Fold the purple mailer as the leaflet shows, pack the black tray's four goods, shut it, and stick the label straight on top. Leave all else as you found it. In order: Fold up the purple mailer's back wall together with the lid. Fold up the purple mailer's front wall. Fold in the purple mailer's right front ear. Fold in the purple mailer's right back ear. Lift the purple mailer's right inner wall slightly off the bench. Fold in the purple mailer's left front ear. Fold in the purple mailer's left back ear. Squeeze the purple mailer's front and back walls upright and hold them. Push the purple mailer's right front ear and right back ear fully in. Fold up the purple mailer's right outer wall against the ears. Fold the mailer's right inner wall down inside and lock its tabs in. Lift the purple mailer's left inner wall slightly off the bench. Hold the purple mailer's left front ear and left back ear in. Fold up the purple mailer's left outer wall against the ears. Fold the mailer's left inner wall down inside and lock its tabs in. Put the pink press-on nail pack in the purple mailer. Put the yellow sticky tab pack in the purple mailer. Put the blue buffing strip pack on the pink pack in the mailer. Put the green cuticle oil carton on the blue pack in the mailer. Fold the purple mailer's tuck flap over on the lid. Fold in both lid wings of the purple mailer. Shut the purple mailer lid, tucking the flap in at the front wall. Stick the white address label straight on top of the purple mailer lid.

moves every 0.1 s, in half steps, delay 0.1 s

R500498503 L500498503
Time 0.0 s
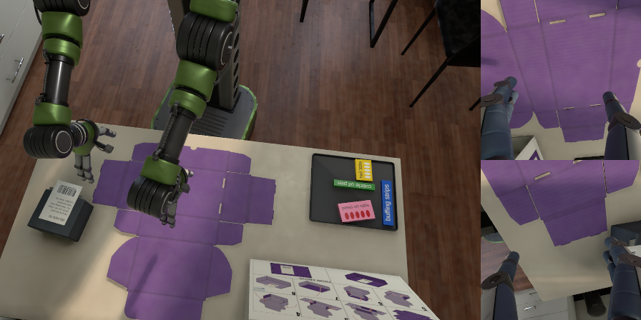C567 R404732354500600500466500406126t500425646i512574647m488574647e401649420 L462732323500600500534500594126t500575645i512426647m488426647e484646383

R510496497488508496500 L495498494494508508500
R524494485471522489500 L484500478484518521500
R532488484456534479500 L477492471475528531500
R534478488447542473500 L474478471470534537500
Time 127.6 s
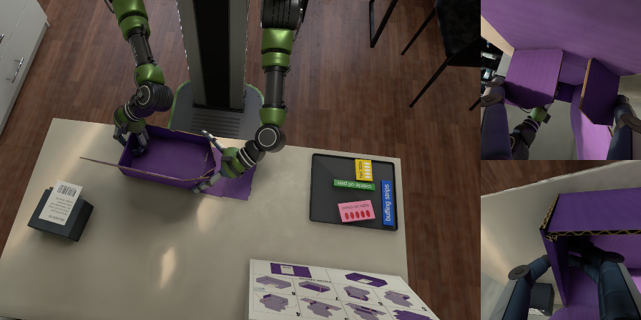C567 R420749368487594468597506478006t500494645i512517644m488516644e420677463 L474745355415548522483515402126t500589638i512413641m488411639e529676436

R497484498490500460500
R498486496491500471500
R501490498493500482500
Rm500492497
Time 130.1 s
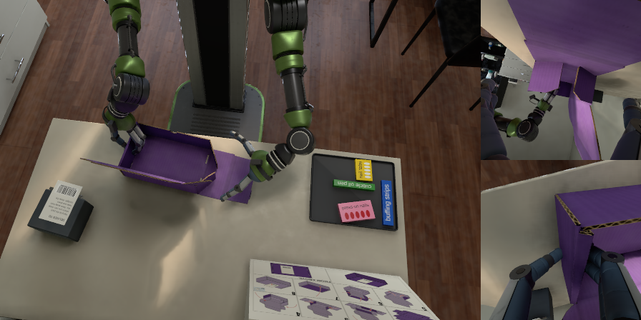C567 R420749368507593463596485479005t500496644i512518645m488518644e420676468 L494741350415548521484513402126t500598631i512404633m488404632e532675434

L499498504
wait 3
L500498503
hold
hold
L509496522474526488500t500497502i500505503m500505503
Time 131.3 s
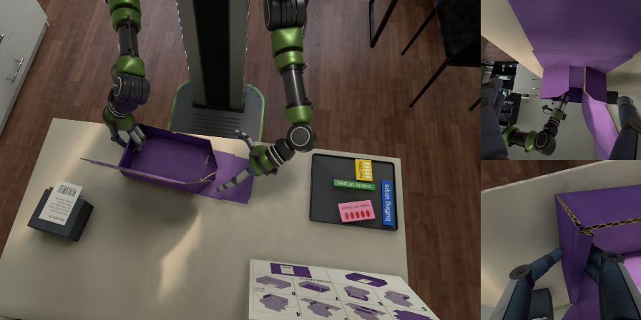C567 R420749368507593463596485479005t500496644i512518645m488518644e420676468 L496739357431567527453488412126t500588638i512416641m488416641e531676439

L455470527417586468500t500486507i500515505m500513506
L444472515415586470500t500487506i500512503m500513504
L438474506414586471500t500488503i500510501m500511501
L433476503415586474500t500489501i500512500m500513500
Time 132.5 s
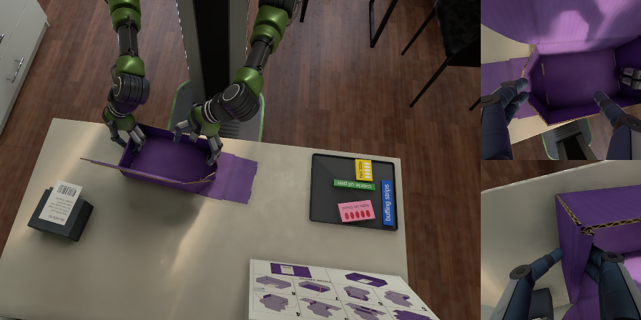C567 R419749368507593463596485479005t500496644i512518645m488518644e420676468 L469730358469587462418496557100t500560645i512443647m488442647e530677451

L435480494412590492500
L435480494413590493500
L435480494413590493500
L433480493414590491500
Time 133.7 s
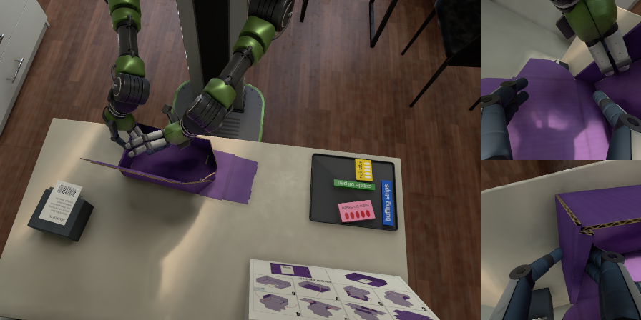C567 R419749368507593463596485479005t500496644i512518645m488518644e420676468 L433720353408532479527593525100t500559645i512442646m488442646e521675433

L411482529447584491500
L425484531460570493500
L441488529471554496500
L463492520482534497500
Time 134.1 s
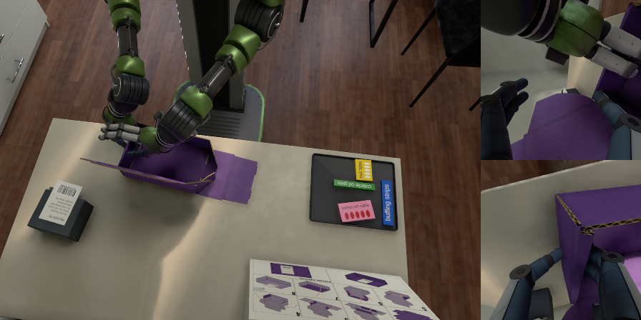C567 R419749368507593463596484479005t500496644i512518645m488518644e420676468 L419717357407535511533593484100t500559645i512442646m488442646e512671424

hold
hold
L500498503498502499500
hold
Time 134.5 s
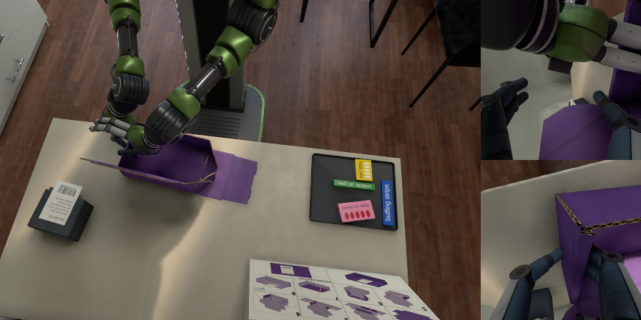C567 R419749368507593463596484479005t500496644i512518645m488518644e420676468 L415717359409537519532591475100t500559645i512442646m488442646e510671423

hold
L503512500
L506524499
L507532498
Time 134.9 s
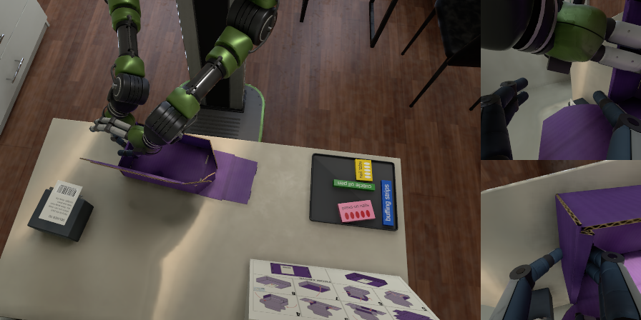C567 R419749368507593463596484479005t500496644i512518645m488518644e420676468 L416719359409538520533591475100t500559645i512442646m488442646e510670422

L508530499
L508526499
L510522500
L510522500
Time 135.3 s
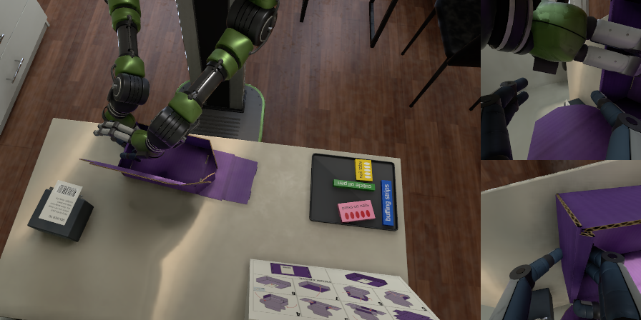C567 R419749368507593463596485479005t500496644i512518645m488518644e420676468 L417722358409538519532591475094t500553646i512442646m488442646e510670422

L509522502t500507499
L506518502t500511499
Lt500515498
Lt500518497
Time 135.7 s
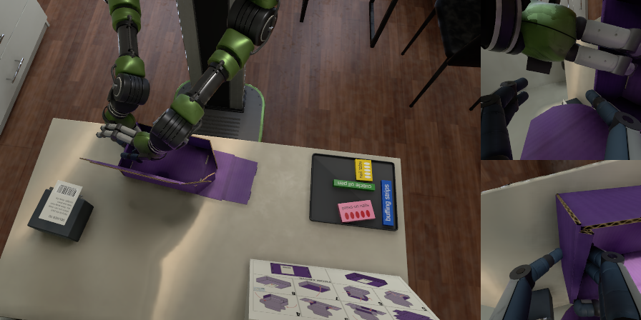C567 R419749368507593463596485479005t500496644i512518645m488518644e420676468 L418724358409538519532591475088t500547647i512442646m488442646e511670421

Lt500521497
Lt500523496
Lt500526495
Lt500528495
Lt500529494
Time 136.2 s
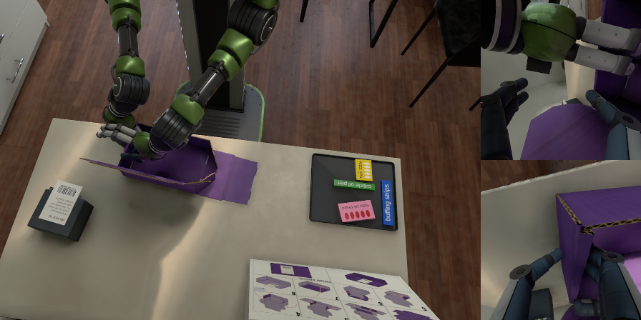C567 R419749368507593463596485479005t500496644i512518645m488518644e420676468 L417724358409537519532591475089t500548646i512442646m488442646e510670421

Lt500531493
Lt500532492
L503516502t500533491
R500498500 L504520501t500534490
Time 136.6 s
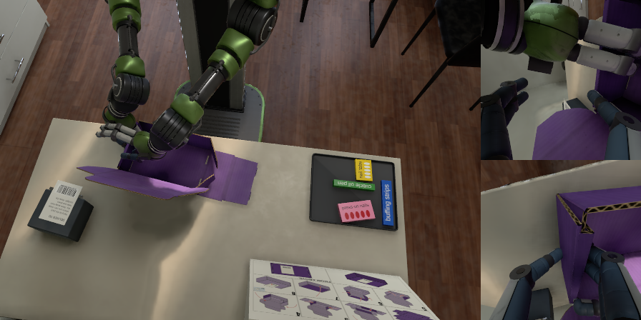C567 R419749368507593463596485479005t500496644i512518645m488518645e420676468 L417723358409537519532591475092t500551647i512442646m488442646e510670421

R500500500 L506524502t500535490
L506528502t500536489
L507530500t500537488
Lt500538487
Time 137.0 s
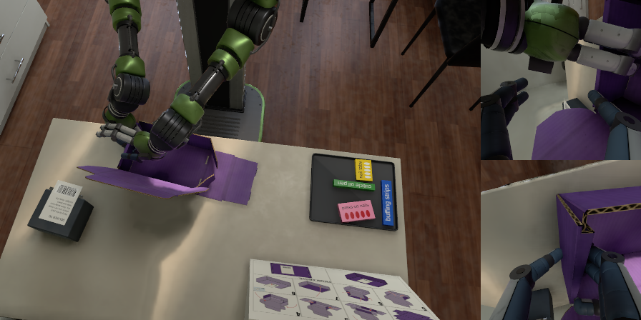C567 R420749368507593463597485479005t500496644i512518645m488518645e420676467 L418723358409537519532591475092t500551647i512442646m488442646e510670421

Lt500540487
L506528502
Lt500541487
hold
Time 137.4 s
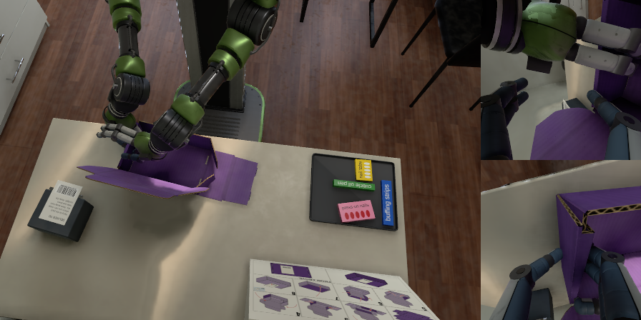C567 R420749368507593463596485479005t500496644i512518645m488518645e420676467 L418724358409537519532591475091t500550646i512442646m488442646e510670421

hold
hold
hold
hold
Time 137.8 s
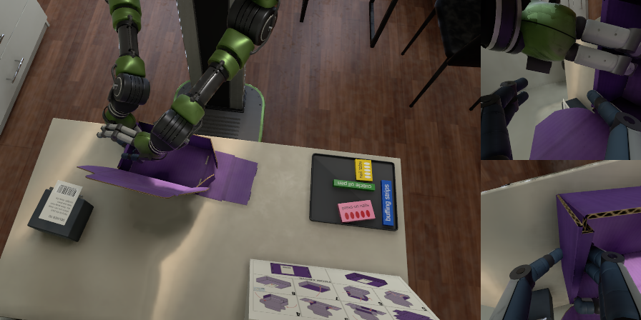C567 R419749368507593463597485479005t500496644i512518645m488518645e420677467 L418724358409537519532591475091t500550646i512442646m488442646e510670421

R500498500
Rt500499501i500502502m500502502 L503524502t500518496i500504500m500504500
Rt500505498i500497500m500497500 L503514502t500503499i500512500m500512500
R500498500t500511494i500492498m500492498 L499502504t500499499i500513500m500513500
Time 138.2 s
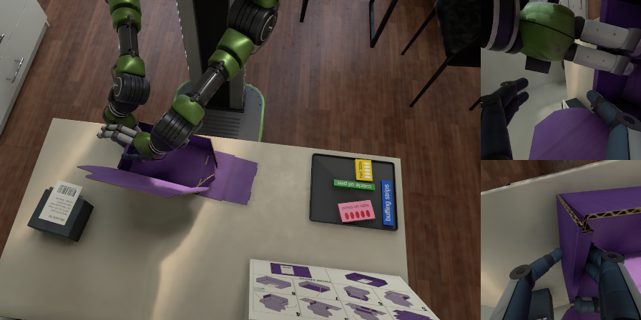C567 R419749368507593463596485479006t500496644i512519646m488519646e420677468 L418725358409538519533591475080t500546646i512449646m488449646e510670421

Rt500510494i500492497m500492497 L495482506t500500499i500501500m500501500
Rt500509495 L492466507t500493499i500503500m500503500
Rt500508496i500494498m500493498 L495450506t500486499i500507500m500507500
L505444504t500480498i500514500m500514500
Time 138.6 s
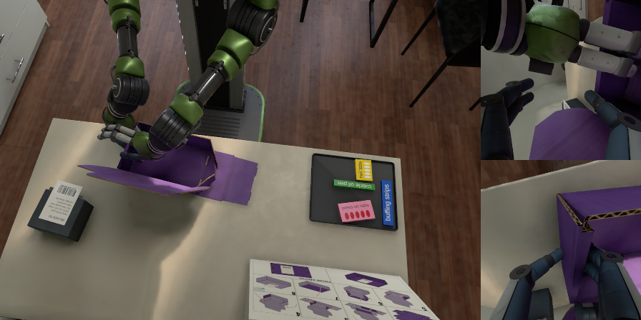C567 R419749367507593463596484479005t500496644i512518646m488519645e420677468 L417721358409538519533591475070t500540645i512454646m488453646e511671422

L547446490t500504501i500503500m500504500
R502498501 L601452475i500499500
L663462459
L700468449502496501500
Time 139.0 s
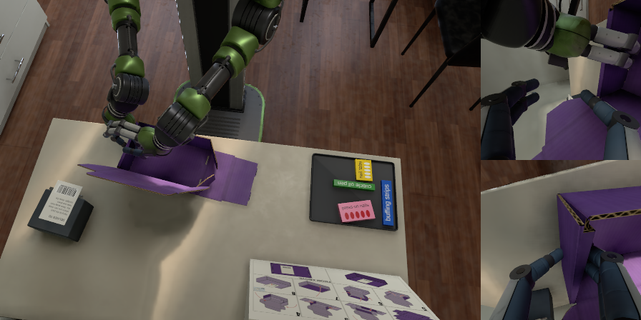C567 R419749368507593463596484479005t500496644i512518646m488519646e420676468 L433713354409538519533591475068t500543646i512458647m488458646e516672424

L686480451506470499500
L643488455511436496500
L604494460516410492500
L583496462519394492500
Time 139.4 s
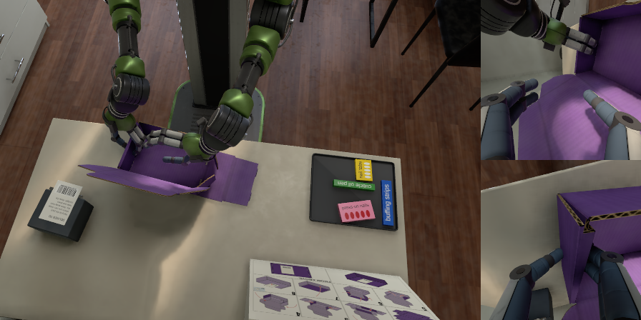C567 R420749367507593463596484479005t500496644i512518646m488519646e420676468 L454711347408539497539591489069t500544646i512458647m488458646e525675433

L580496462518388493500
L577498463515388496500
L575496466514394498500
L568496468510406500500
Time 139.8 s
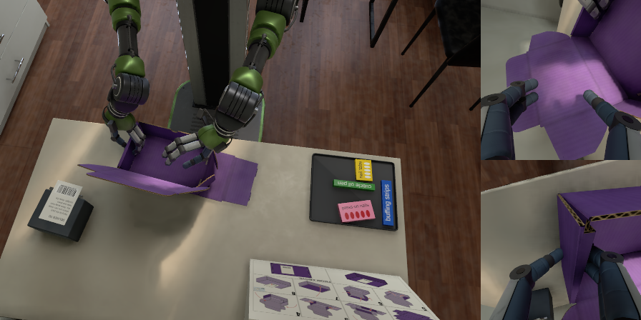C567 R419749368507593463596484479005t500496644i512518646m488519646e420676468 L467711339426545450539589522069t500544646i512458647m488458646e528676445

L556496475507424500500
Rt500507497i500493498m500492498 L543498482504442501500
L527498490502462501500
L515498496
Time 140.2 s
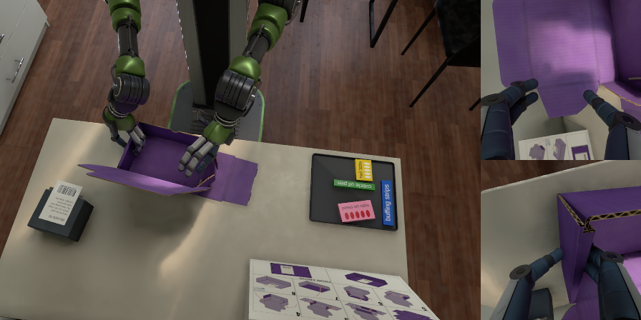C567 R420749368507593463596484479005t500496644i512518646m488518646e420676468 L475711335448547429528588537069t500544646i512458647m488458646e530677449

hold
hold
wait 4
R500500503
hold
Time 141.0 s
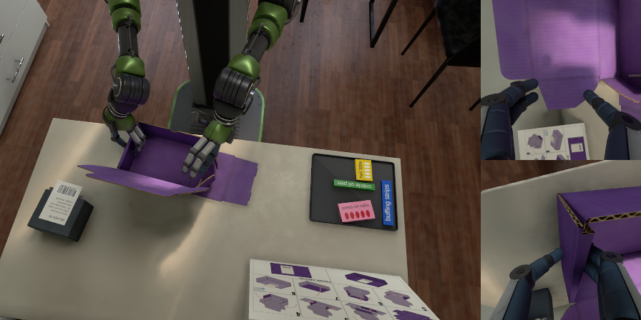C567 R420749368507593463596484479005t500496644i512518646m488518646e420676468 L476710335450546427526589538069t500544646i512458647m488458646e530677450

hold
R506498499500498500500t500510495i500491497m500490496 L506500502500498500500
R509498494500496500500t500514493i500488496m500488495 L513500502500496500500
R517498488500492500500m500487495 L523498502500492500500
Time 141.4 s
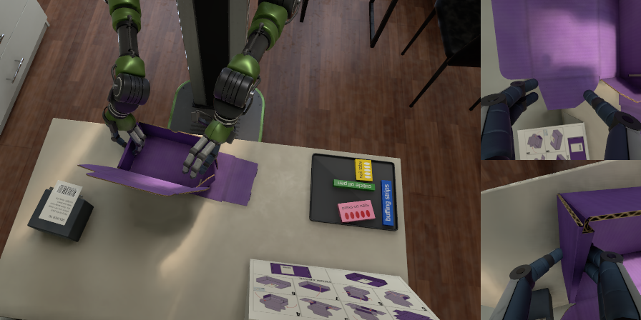C567 R420749367507593464597484480005t500496644i512518645m488518645e420677468 L477711335451547426526588539069t500544646i512458647m488458646e530677450

R522498484500490500500 L530498503500490500500
R526498479500488500500 L538498503500488500500
R528498476500488500500 L542500504500486500500
R529498477500486500500 L542500504500486500500
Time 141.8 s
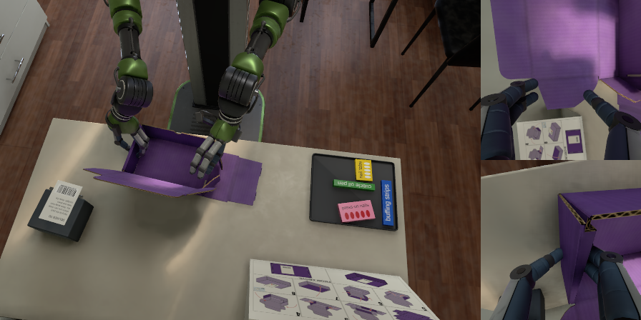C567 R424749364509593464598485485004t500496644i512518646m488518645e420677465 L482710335455547424524588540069t500544646i512458647m488458646e531677452

R529498477500486500500 L541498505500486500500
R526498479498488499500 L535498503500488500500
R520498483498492499500 L529498504
L518498503500494500500
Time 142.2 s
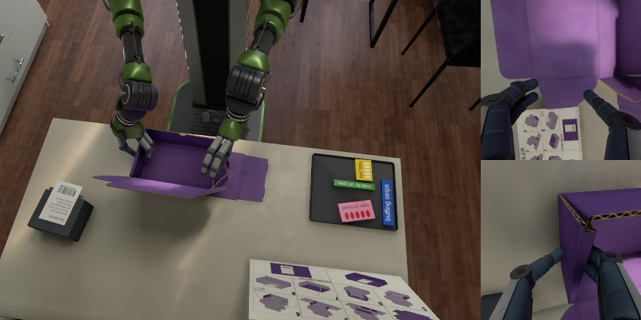C567 R428749361512593465598484492004t500496644i512518646m488518645e421677461 L488711335460547421521588542069t500544646i512458647m488458646e531676454

hold
R503498500500498500500
hold
hold
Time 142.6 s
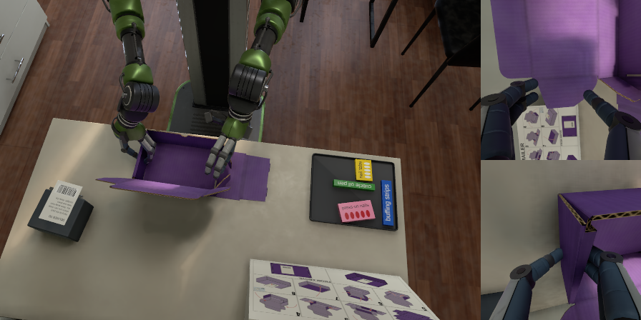C567 R429749360512593465599484493004t500496644i512518646m488518645e421677461 L489710335462547420520588542069t500544646i512458647m488458646e532676455

hold
Rt500507497i500494498m500493498
R500498503t500501500i500499500m500499500
R500496503t500499500i500501500m500502500
Rt500497500i500503500m500503500
R500494503t500496500i500504500m500504500
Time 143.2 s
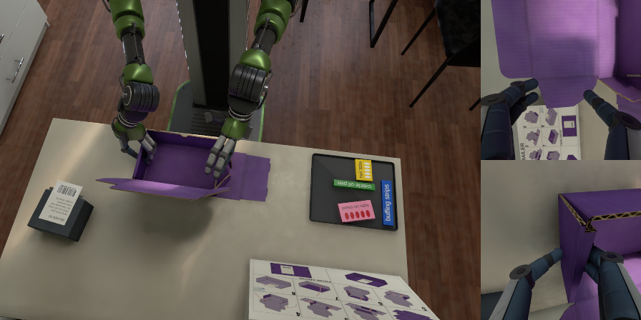C567 R429748360512593465599484493009t500494644i512520646m488520646e421677461 L489710335462547420520588542069t500544646i512458647m488458646e532676455

R499490504t500487500i500508500m500508500
R498472506t500476500i500516500m500516500
R497452510t500471501i500523501m500523501
R495428514t500469501i500527501m500527501
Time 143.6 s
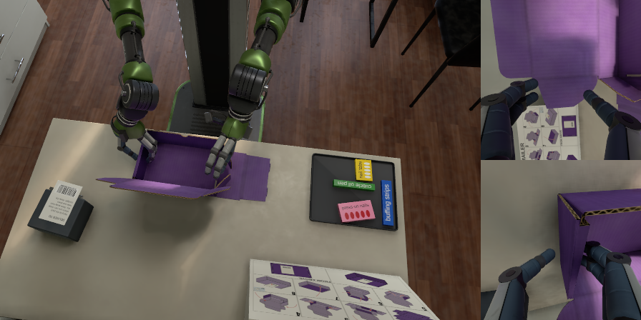C567 R429745360512593465599484493044t500473645i512534647m488534646e421677462 L489710335462547420520588542069t500544646i512458647m488458646e532676455

R494412518t500470500i500528500m500528500
R493406520t500477500i500520499m500521499
R504406518505496496500i500510499m500510499
R548406509528478479500i500501500m500501500
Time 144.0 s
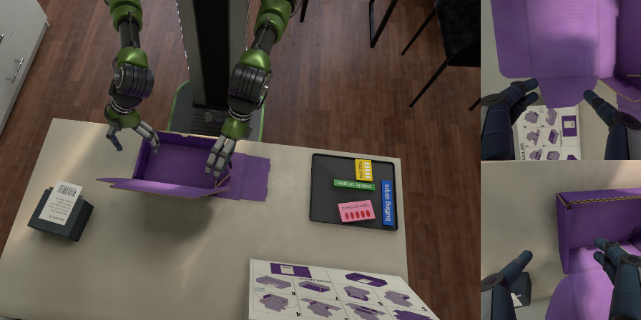C567 R428731363513593465598484493101t500443646i512561647m488561647e420677466 L489710335462547420520588542069t500544646i512458647m488458646e532676455

R601408498550462460500i500497500m500497500
R636430484545474439500
R647464477531500428500
R635506476514516428500 L502500501
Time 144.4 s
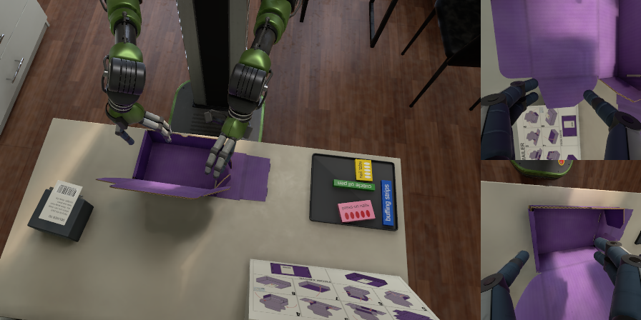C567 R446720362540591488592460499100t500441646i512558647m488559647e423676452 L489711335462547420520588542069t500544646i512458647m488458646e531676455

R620538479504520431500
R610560482499518434500
R602568484497516438500
R594566485497516443500
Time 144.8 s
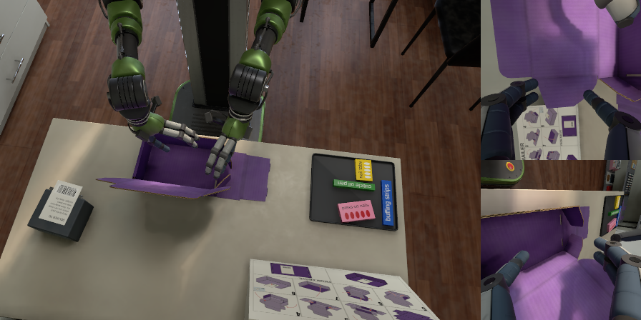C567 R467728358571569484568428490100t500441646i512558647m488558647e423676450 L489710336462547420520588542069t500544646i512458647m488458646e532676455

R582560486497514450500
R567548490497512460500
R550536493498510469500
R531522498
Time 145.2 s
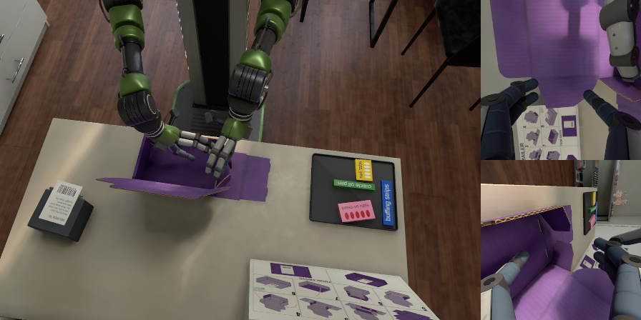C567 R478735356582552479551415487100t500441646i512558647m488558647e423676450 L489711335462547420520588542069t500544646i512458647m488458646e532676455

hold
hold
hold
hold
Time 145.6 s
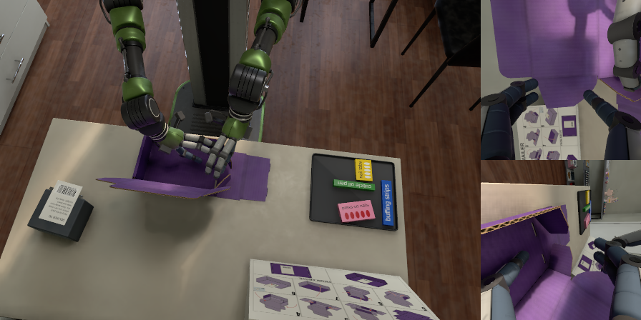C567 R479736356584550478548414487100t500441646i512558647m488558647e423676449 L489711335462547420520588542069t500544646i512458647m488458646e532676455

hold
R500514500 L498500486500504500500
R498528499498502499500 L499500472500508500500
R497540498 L499502467
R497544498 L503506470
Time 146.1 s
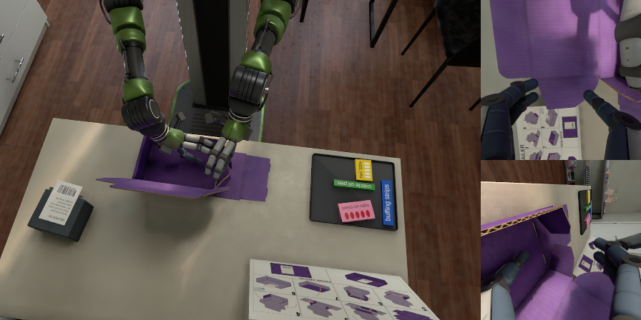C567 R479739356584550477548413487100t500441646i512558647m488558647e423675448 L489711333460547421521588542069t500544646i512458647m488458646e530677452

R497532500500502500500 L505508474
L507510473
Rt500492499 L508512466
Rt500488498 L508516459
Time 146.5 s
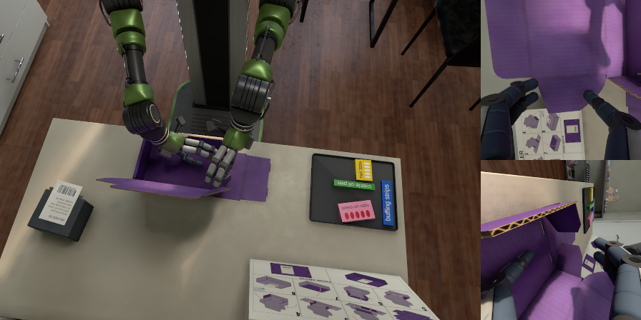C567 R478743356583550476548413487091t500450647i512558647m488558647e424675447 L490712328459547422522588541069t500544646i512458647m488458646e529677447

Rt500486498 L507516458
Rt500483498 L505516459
R502508504t500481497 L503518462
Rt500479497 L502518467
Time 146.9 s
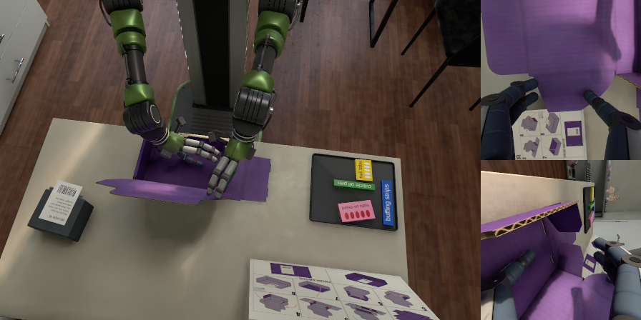C567 R478743355583550476548413486091t500451646i512558647m488558647e424675447 L491715322459547422522588542069t500544646i512458647m488458646e528676441

Rt500478496 L501514476
Rt500476496 L501508488
Rt500475495 L500494510
Rt500474494 L500480530
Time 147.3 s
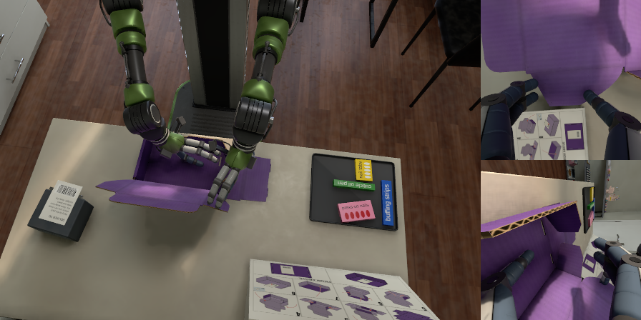C567 R479742355583550476548413486092t500449647i512558647m488558647e424675447 L491717318459547422522588542069t500544646i512458647m488458646e528676439

Rt500473493 L502470554
Rt500472493 L509470572500504500500
Rt500471492 L528488573502522494500
Rt500470492 L548512566504542491500
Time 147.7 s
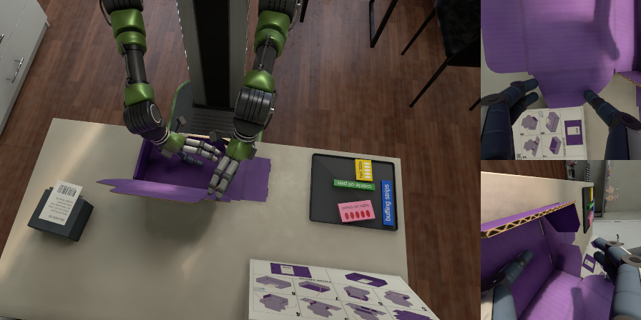C567 R479742355583550476548413486094t500447646i512558647m488558647e424675447 L492713326458547422522588541070t500544646i512458647m488458646e530677448

Rt500469491 L562536551507558488500
Rt500469491 L566554539508564486500
Rt500468490 L569560531509568484500
Rt500467490 L569562528509568484500
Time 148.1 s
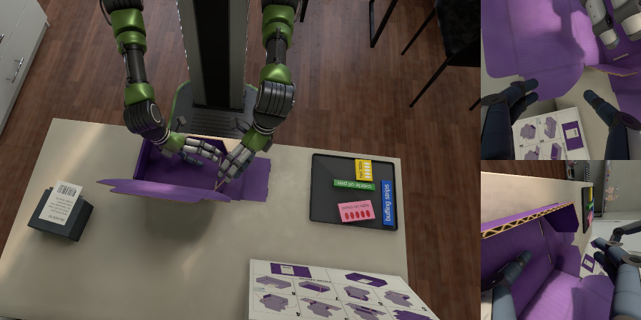C567 R479742355583550476548413486095t500446646i512558647m488558647e424675447 L502720336439554442542584534070t500544646i512458647m488458646e530677448

Rt500466489 L570562530509570484500
L569560531508570486500
Rt500465488 L571560532508570486500
L571558532510568487500
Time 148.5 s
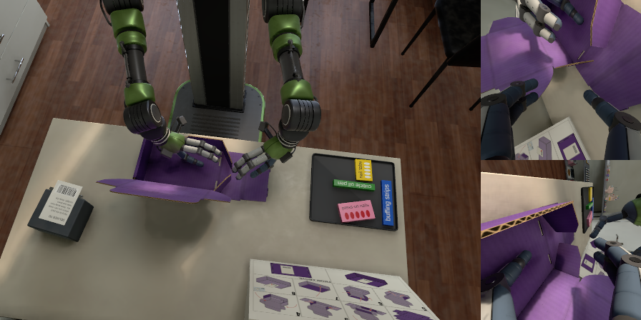C567 R479741355583550476548413486096t500445646i512558647m488558647e424675447 L511729340427560467557580520070t500544646i512458647m488458646e531676439

Rt500465488 L565554531508562489500
Rt500465487 L554548528507556490500
L542542524506546492500
L531534518505534494500
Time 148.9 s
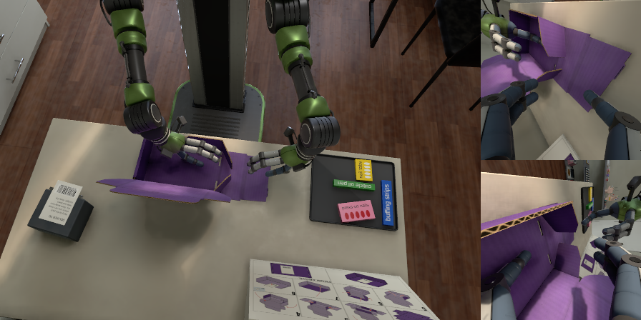C567 R479741355583550476548413486097t500444646i512558647m488558647e424675447 L521737346424565495565576503070t500544646i512458647m488458646e534675431

L519522512502522497500
hold
L500504503500504497500
hold
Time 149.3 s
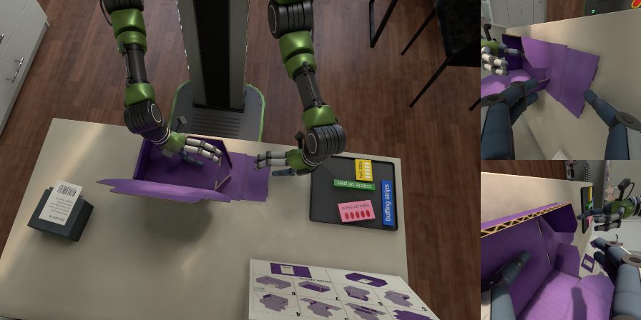C567 R479741355584549476548413486097t500444645i512558647m488558647e424675447 L525741348425566505566575496070t500544646i512458647m488458646e535674428

hold
hold
hold
hold
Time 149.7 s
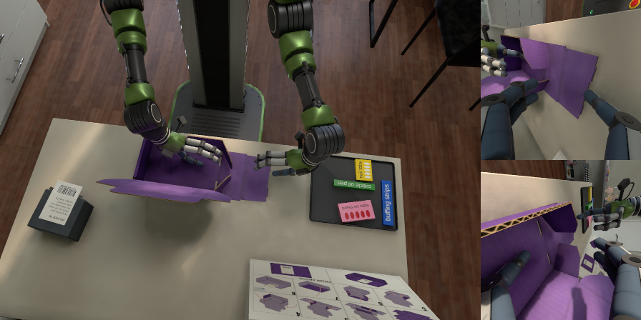C567 R479741355584549476547413486098t500444645i512558647m488558647e424675447 L525741348426567505567574495070t500544646i512458647m488458646e535674429

L497500498
hold
L495502496
L497502498
hold
L498500499
hold
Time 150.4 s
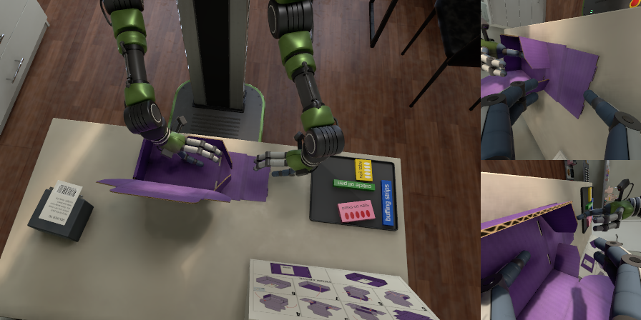C567 R479741355584549476547413486098t500444645i512558647m488558647e424675447 L524741348426567505567574495070t500544646i512458647m488458646e535674428

hold
L500512497
L501526496502502501500
L501530496
L498526496
L497516498
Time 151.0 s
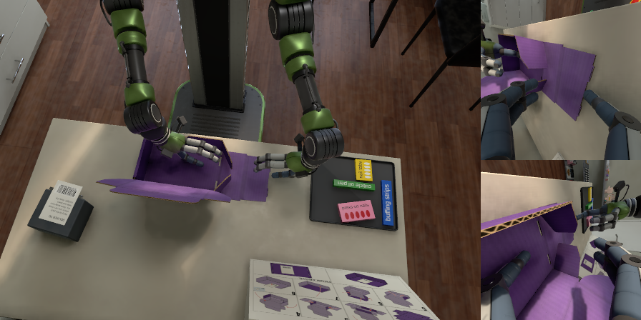C567 R479741355584549476547413486098t500444645i512558647m488558647e424675447 L525744347425566506566575495070t500544646i512458647m488458646e535673426

L494510501
L486504502
L474502505
Rt500466488 L469502505
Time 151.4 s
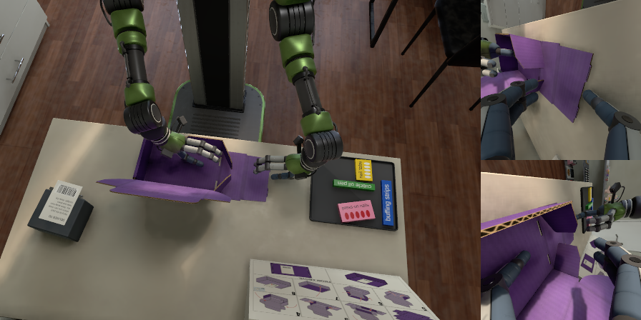C567 R480741355584549476547413486098t500443645i512558647m488558647e424675447 L524746347426567506566575495068t500543646i512458647m488458646e535674426

L472502504t500502500
L480502503
L483502502500500500500t500501500
L486492502500500500500
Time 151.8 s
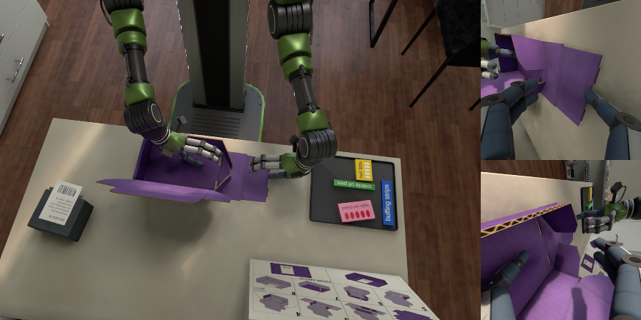C567 R480741355583550476548413486098t500443645i512558647m488558647e424675447 L521745348427568505568574495071t500546645i512458647m488458646e534674428

L484482501501500498500
L483470502501500496500t500498501
L480462503500500493500t500495501
L478460503499500492500t500493500
